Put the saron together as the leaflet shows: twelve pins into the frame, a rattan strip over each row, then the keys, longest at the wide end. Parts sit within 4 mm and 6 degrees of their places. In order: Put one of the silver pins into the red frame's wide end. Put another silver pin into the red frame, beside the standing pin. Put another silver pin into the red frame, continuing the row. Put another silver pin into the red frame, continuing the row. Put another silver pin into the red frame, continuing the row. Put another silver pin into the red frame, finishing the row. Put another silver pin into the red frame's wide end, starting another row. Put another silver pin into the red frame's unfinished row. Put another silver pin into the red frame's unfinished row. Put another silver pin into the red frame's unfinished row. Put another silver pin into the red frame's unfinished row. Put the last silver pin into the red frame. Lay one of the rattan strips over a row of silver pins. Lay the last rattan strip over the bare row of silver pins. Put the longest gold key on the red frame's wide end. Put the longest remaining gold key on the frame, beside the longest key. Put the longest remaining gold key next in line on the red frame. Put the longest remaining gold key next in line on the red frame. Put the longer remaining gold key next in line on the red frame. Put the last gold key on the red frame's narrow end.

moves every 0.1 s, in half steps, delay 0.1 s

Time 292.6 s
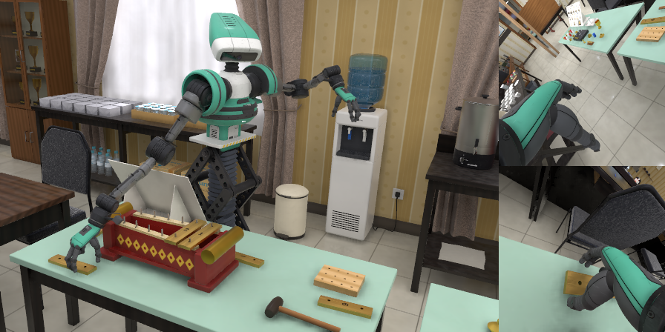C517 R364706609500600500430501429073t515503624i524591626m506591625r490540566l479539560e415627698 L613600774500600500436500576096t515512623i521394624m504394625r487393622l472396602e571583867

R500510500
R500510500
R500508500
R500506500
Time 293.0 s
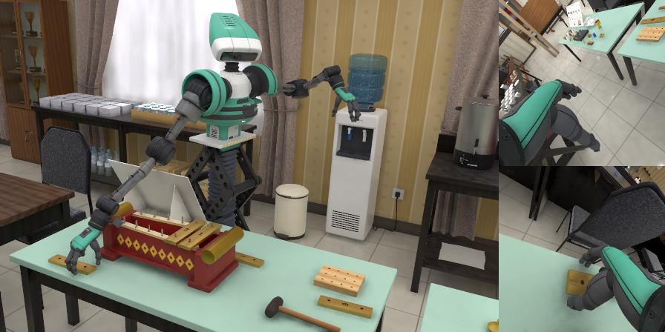C517 R364708609500600500430501429073t515503624i524591626m506591625r490540566l479539560e416626696 L613600774500600500436500576096t515512623i521394624m504394625r487393622l472396602e571583867

R500506500
R500506500
R500506500
R500506500
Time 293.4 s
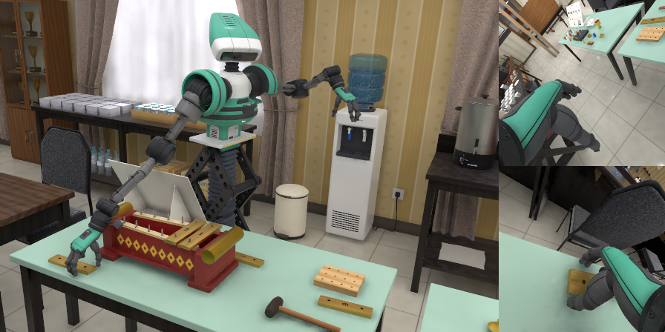C517 R364710609500600500430501429073t515503624i524591626m506591625r490540566l479539560e416626695 L613600774500600500436500576096t515512623i521394624m504394625r487393622l472396602e571583867

R500506500
R500500500
hold
hold
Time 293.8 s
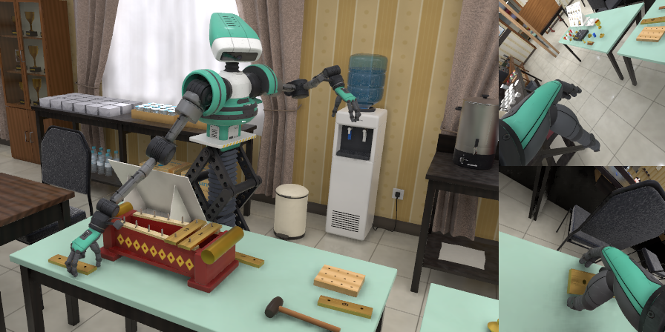C517 R364710609500600500430500429073t515503624i524591626m506591625r490540566l479539560e416625694 L613600774500600500436500576096t515512623i521394624m504394625r487393622l472396602e571583867

hold
Rm500501500
hold
Rt500504500i500497500m500496500
Rt500505500i500496500m500495500
Rt500505500i500496500
Rt500505500i500495500m500495500
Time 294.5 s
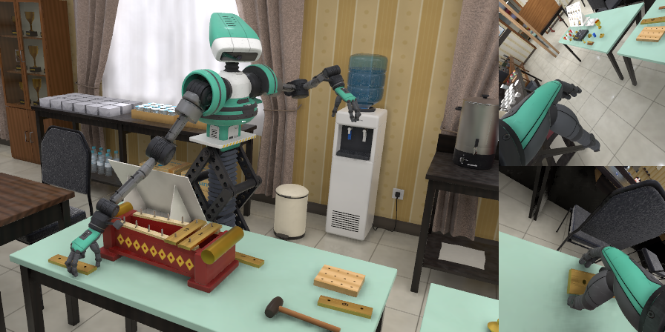C517 R364710609500600500430500429068t515506624i524588625m506588625r490540566l479539560e416626694 L613600774500600500436500576096t515512623i521394624m504394625r487393622l472396602e571583867

Rt500504500i500495500m500495500
Rt500504500i500495500m500495500
Rt500499500i500495500m500495500
Ri500495500m500495500
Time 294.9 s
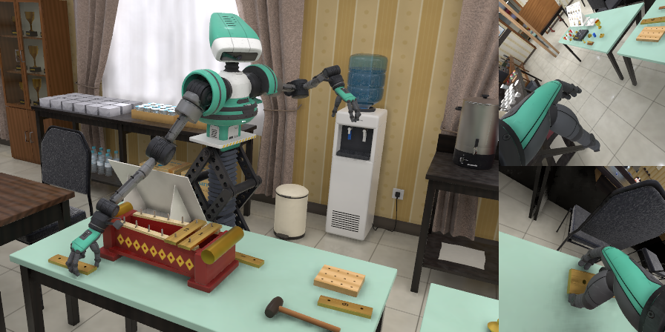C517 R364710609500600500430500429059t515509624i524583625m506583625r490540566l479539560e416626694 L613600774500600500436500576096t515512623i521394624m504394625r487393622l472396602e571583867

Ri500495500m500495500
Ri500495500m500495500
Ri500495500m500495500
Ri500495500m500495500
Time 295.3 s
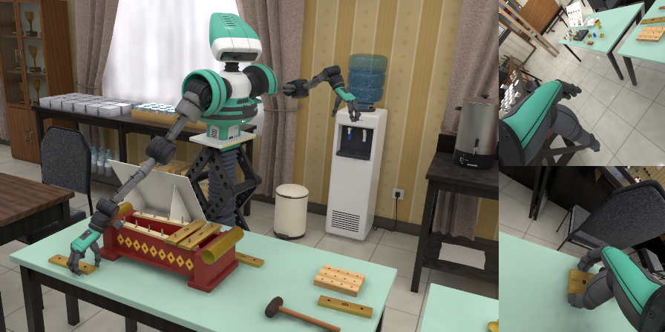C517 R364710609500600500430500429054t515508624i524577626m506577625r490540566l479539560e416625694 L613600774500600500436500576096t515512623i521394624m504394625r487393622l472396602e571583867

Ri500495500m500500501
Ri500495500m500501500
R499500502i500494500
Ri500494500
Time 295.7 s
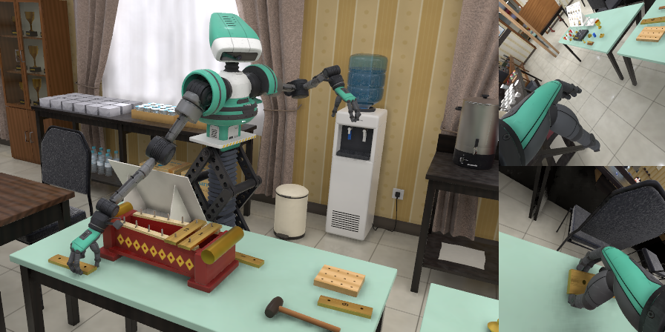C517 R364710609500600500430500429050t515508624i524570626m506576626r490540566l479539560e416625694 L613600774500600500436500576096t515512623i521394624m504394625r487393622l472396602e571583867

Rt500508500i500496499m500496499l500500499
Rt501519499i499492498m500491498r500500497l501500497
Rt502529495i498487495m500486496
Rt502530494i498486495r500500497
Rt503531494i498483495m499484496r500500497l501500497
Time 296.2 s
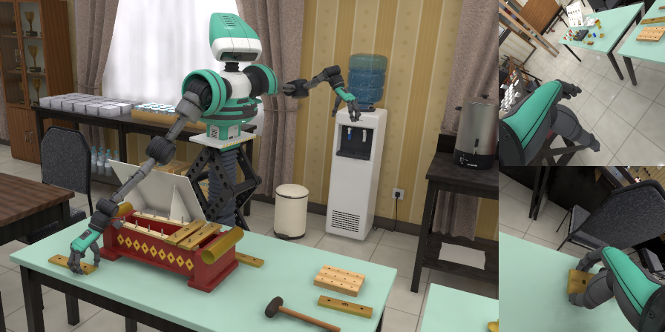C517 R364710609500600500430501429045t515511625i524568626m507575625r490540564l479539558e416626695 L613600774500600500436500576096t515512623i521394624m504394625r487393622l472396602e571583867

Rt503530494r500500497
Rr500500497
Rr500500497l500500498
hold
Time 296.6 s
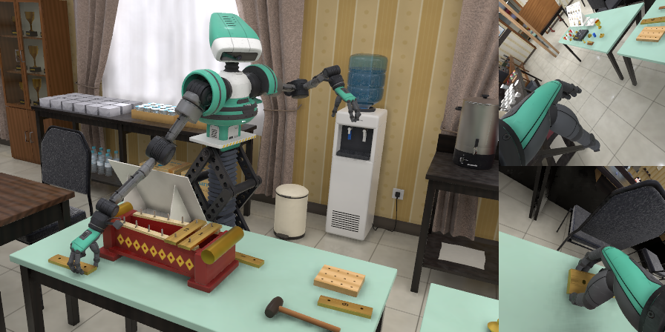C517 R364710609500600500430500428044t514512624i525568625m507574625r490540560l479539554e416625695 L613600774500600500436500576096t515512623i521394624m504394625r487393622l472396602e571583867

R504500500500498500500
R513500495500494500500t504530494r500501498l500501498
R524500489500490500500
R531498483500488500500
R534498482498486499500r499501499l500501499
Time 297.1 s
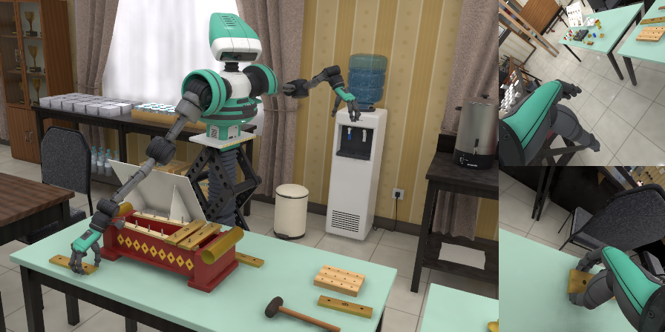C517 R365710608500600501433500426044t514512624i525568625m506573625r491540558l479540552e416626695 L613600774500600500436500577096t515512623i521394624m504394625r487393622l472396602e571583867

R536498481498486499500
R536498481500486500500
R534498482500488500500t504530494m500487495r500502499l500501499
R535498480498488499500
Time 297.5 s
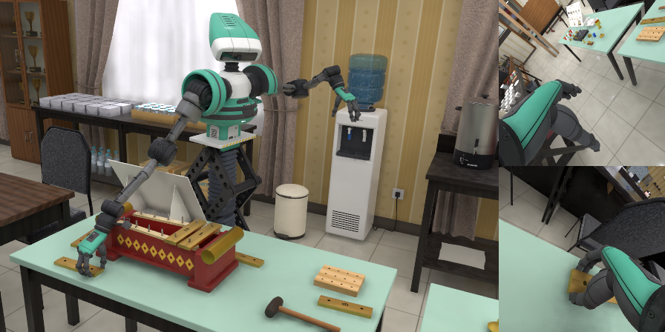C517 R372710605499600501441500419043t515512624i524568625m506572625r490541557l478541551e418627695 L613600774500600500436500576096t515512623i521394624m504394625r487393622l472396602e571583867

R536498481498488499500
R536496481498490499500
R535496480498492499500
R535496480498492499500
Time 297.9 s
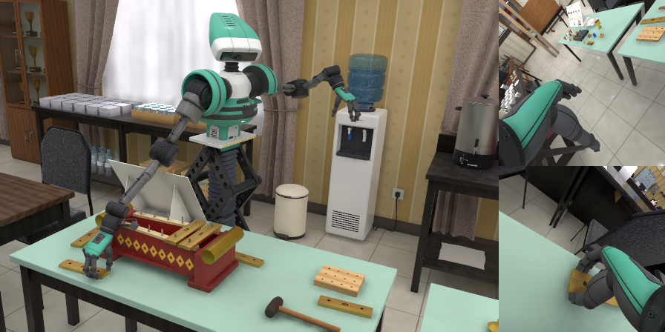C517 R379710602499600500447500415043t516512624i524568625m506571625r490543556l478542550e419628695 L613600774500600500436500576096t515512623i521394624m504394625r487393622l472396602e571583867

R535496480500492500500
R535496480500492500500
R535496480498494499500
R534496482498494499500
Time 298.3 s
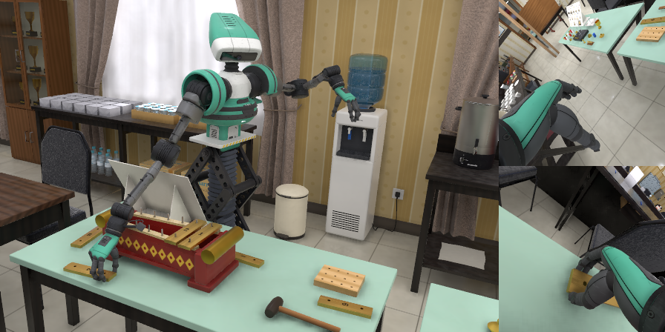C517 R385710598499600501452500412043t516512625i524568625m506571625r490543556l478542550e421628693 L613600774500600500436500576096t515512623i521394624m504394625r487393622l472396602e571583867

R531496483498494499500
R526496485500494500500t501530493m500489496
R515496489
R507496494
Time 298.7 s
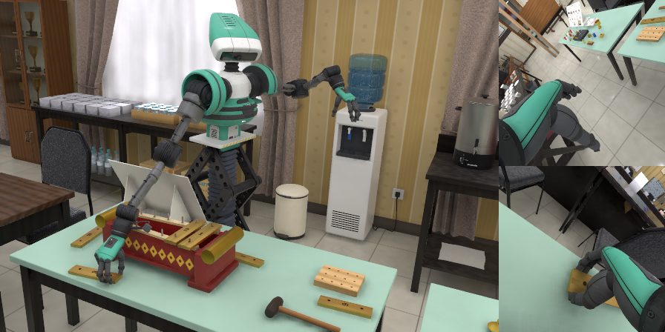C517 R391710595500600501455500411043t516512624i524568625m506571625r490543556l478542550e424628692 L613600774500600500436500576096t515512623i521394624m504394625r487393622l472396602e571583867

R501496498498500499500
hold
hold
R501496498500506500500
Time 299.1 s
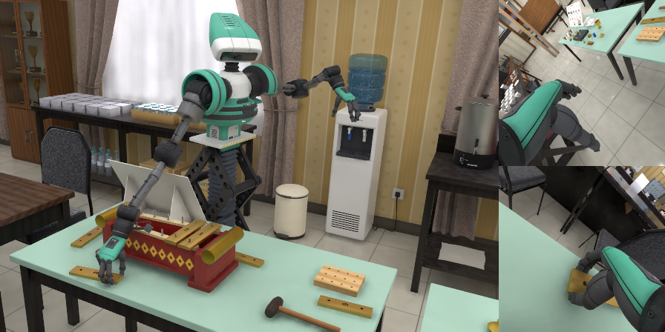C517 R392710595500600500455500410043t516512624i524568625m507571625r490543556l478542550e424628691 L613600774500600500436500576096t515512623i521394624m504394625r487393622l472396602e571583867

R503496497500512500500
R503496497500518500500
R504496500500520500500
R503496499500516500500
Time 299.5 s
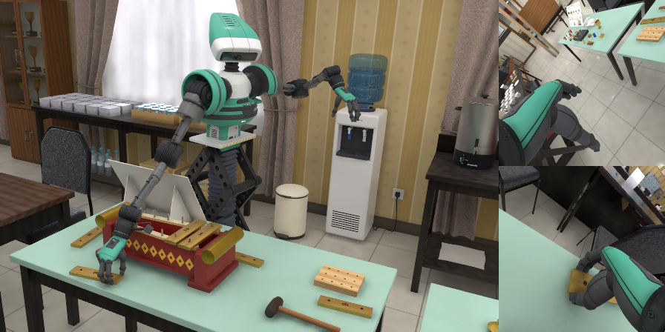C517 R392710594500600500449500414043t514512624i525568625m507572625r490543556l478542550e425628691 L613600773500600500436500576096t515512623i521394624m504394625r487393622l472396602e571583867

R503496499500512500500
R502496501t507529494m499486496
hold
hold
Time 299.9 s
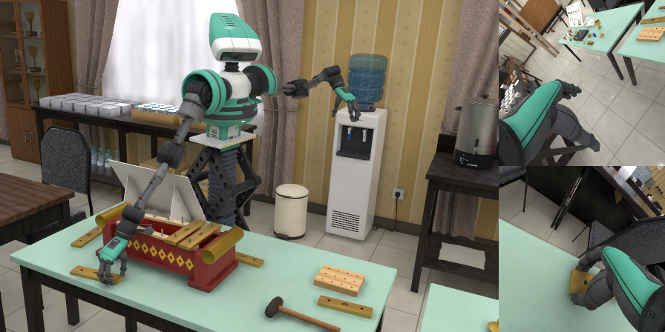C517 R392710594500600500441500419043t511513624i525567625m507573625r490543556l478542550e427629690 L613600773500600500436500576096t515512623i521394624m504394625r487393622l472396602e571583867

Rt508526496i497485496m498487496
Rt503512499i498493498m499494498
R499498502t499500500i500501500m501500500
Rt500499500m501501500
Rt500499500i501502500m500502500
Rt500499500i500502500m500502500
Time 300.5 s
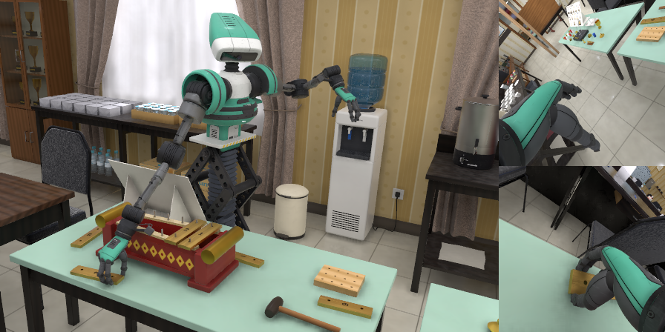C517 R392710594500600500441500419047t511510624i525569626m508575625r490543556l478542550e427629690 L613600774500600500436500576096t515512623i521394624m504394625r487393622l472396602e571583867

Rt500497500i500504500m500504500
Rt502493500i499514500m499509500r500500503l501498502
Rt503490500i499519500m499513500r500499504l501498505
Rt503490500i499518500m499514500r500498507
Rt502495500r500499504l500499506
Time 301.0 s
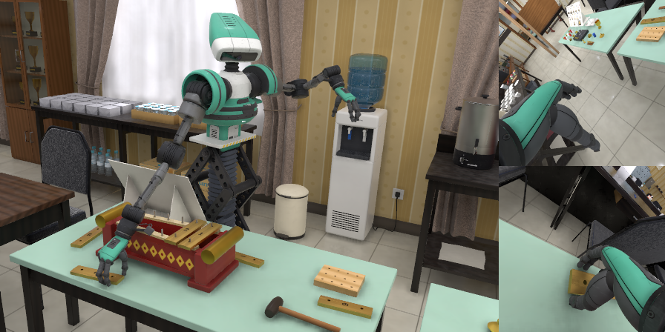C517 R392710594500600500441500419064t513504624i525583626m507584625r490542558l479540553e427629690 L613600774500600500436500576096t515512623i521394624m504394625r487393622l472396602e571583867

Rt501499500r500501503
Rr500500502l500500504
R500490500r500500502
R500474500t500503500m499499500r500498503
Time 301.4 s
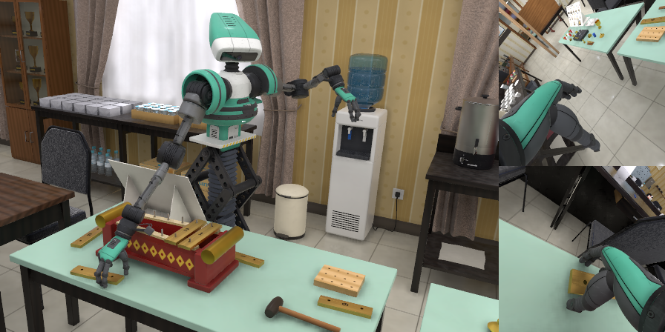C517 R392710594500600500441500419079t515499624i524593626m507593625r490542563l478539558e427629690 L613600774500600500436500576096t515512623i521394624m504394625r487393622l472396602e571583867

R491468505500496500500t500506500i500497499m499495500
R478470510500488500500t500506500
R463478517500480500500t500506500i500496500m500495500
R451484523501476498500t500503500m500499500
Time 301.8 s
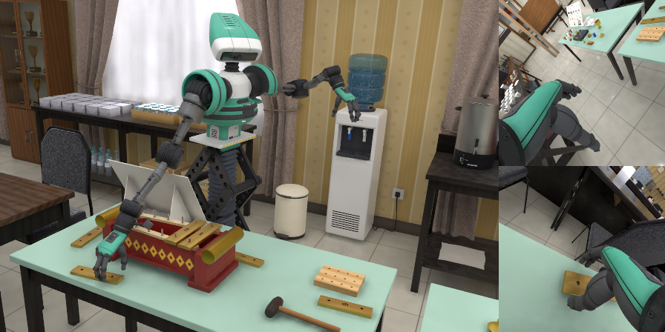C517 R390704595500600500444500417070t515504624i524590625m506589625r490540566l478539560e424630694 L613600774500600500436500576096t515512623i521394624m504394625r487393622l472396602e571583867

R444486524500474500500t501510500i499494500m500495499r500501498l500500499
R445486522500474500500t500501500i500497500m500498500r500501500l501500500
R455488520500478500500
R468492515500484500500r500500501
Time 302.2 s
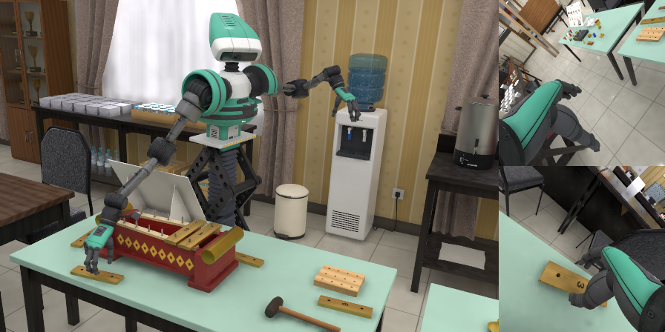C517 R379701600500600500461500408059t515512624i523585625m506585625r490541565l479539559e415627698 L613600774500600500436500576096t515512623i521394624m504394625r487393622l472396602e571583867

R481496509500490500500
hold
hold
hold
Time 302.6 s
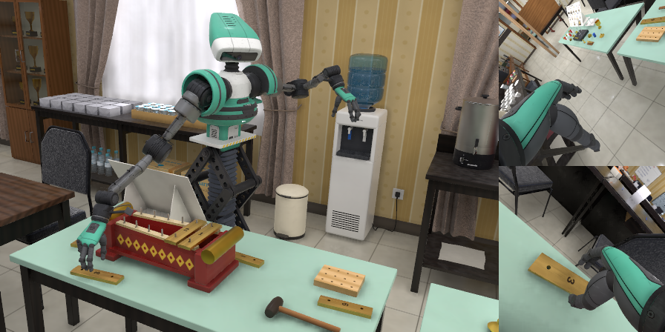C517 R375700602500600500469500405063t515508624i524586625m506586625r490541566l479539560e412625699 L613600774500600500436500576096t515512623i521394624m504394625r487393622l472396602e571583867

R500502500t500496500i500503500m500503500
R500506500i500504500m500504500
R500508500t500496500
R500510500
R501510498
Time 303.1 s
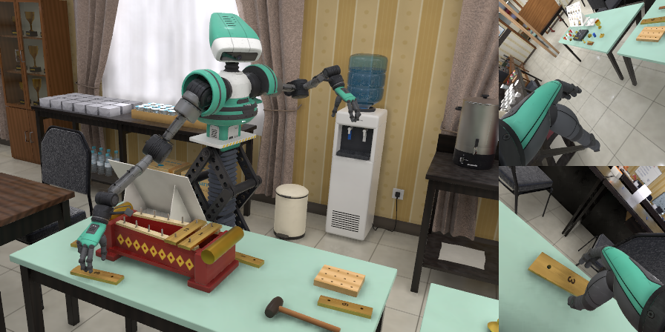C517 R375701602500600500468500405070t515505624i524589625m506589625r490541566l479539560e412625699 L613600774500600500436500576096t515512623i521394624m504394625r487393622l472396602e571583867

R503510499
R502510501
R500510500
R498510499
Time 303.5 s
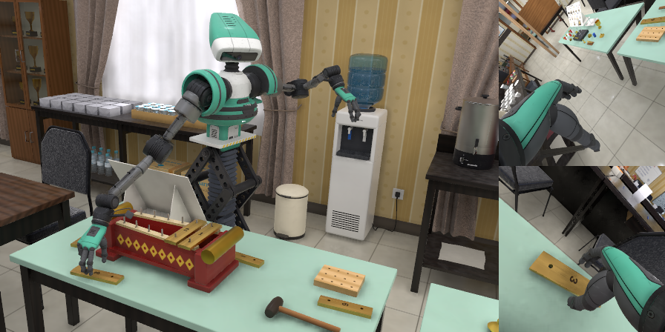C517 R375703602500600500468500405071t515504624i524589625m506590625r490541566l479539560e413625697 L613600774500600500436500576096t515512623i521394624m504394625r487393622l472396602e571583867

R500510500
R500510500
R501510498
R500510500
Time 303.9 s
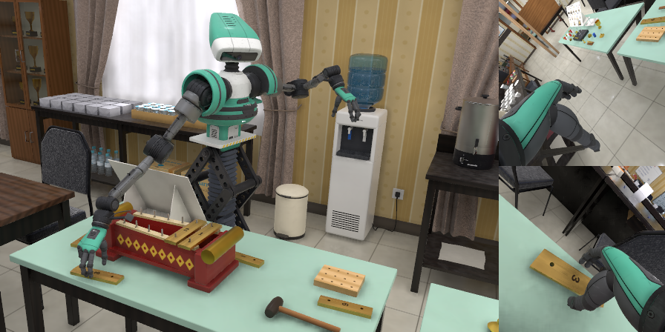C517 R375705602500600500468500405071t515504624i524589625m506590625r490541566l479539560e414625696 L613600774500600500436500576096t515512623i521394624m504394625r487393622l472396602e571583867

R500510500
R500510500
R500510500
R500510500
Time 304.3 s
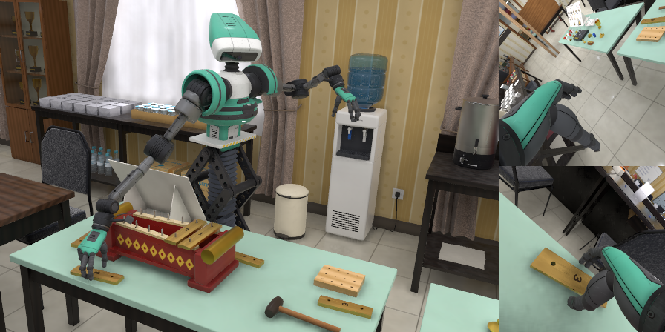C517 R375708602500600500468500405071t515504624i524589625m506590625r490541566l479539560e415624694 L613600774500600500436500576096t515512623i521394624m504394625r487393622l472396602e571583867

R500508500
R500506500
R500506500
R500506500
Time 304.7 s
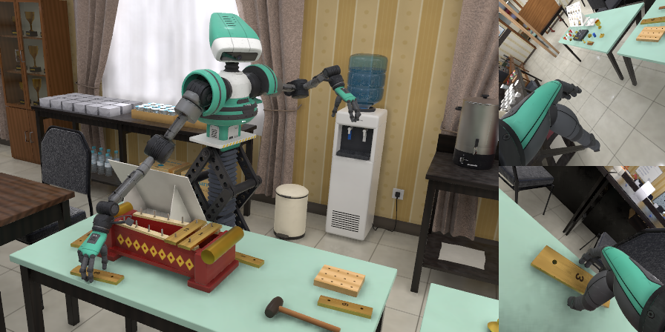C517 R375710602500600500468500405071t515504624i524589625m506590625r490541566l479539560e415623692 L613600774500600500436500576096t515512623i521394624m504394625r487393622l472396602e571583867

R500506500
R500500500
Rm501502500
hold
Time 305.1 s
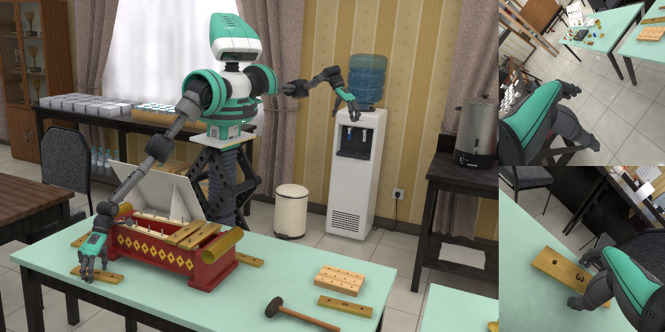C517 R375710602500600500468500405071t515503624i524589625m506589625r490541566l479539560e416623691 L613600774500600500436500576096t515512623i521394624m504394625r487393622l472396602e571583867

hold
Rm500502501
hold
Rt500506500i500496500m500496500
Ri500495500m500495500
Rt500506500i500495500
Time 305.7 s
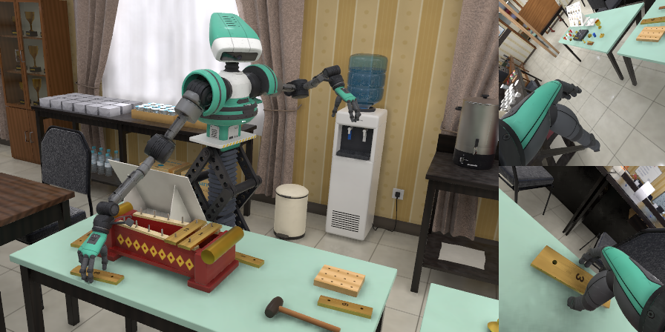C517 R375710602500600500468500405070t515504624i524589625m506590625r490541566l479539560e416623691 L613600774500600500436500576096t515512623i521394624m504394625r487393622l472396602e571583867

Rt500505500i500495500m500495500
R501500503t500505500i500495500m500495500
Rt500505500i500495500m500495500
Rt500504500i500495500m500495500
